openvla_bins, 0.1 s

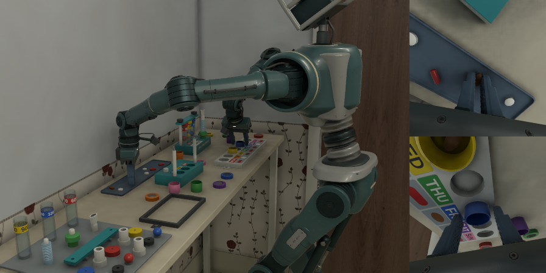R 147 22 1935, 20 73 65, -93 -8 37, 48. L -247 147 1560, 2 97 25, 0 25 -97, 10. Base. Camera 557, -1 -97 -26

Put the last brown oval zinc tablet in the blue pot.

128 122 126 128 128 128 111 128 122 127 128 128 128 17 128 128 128
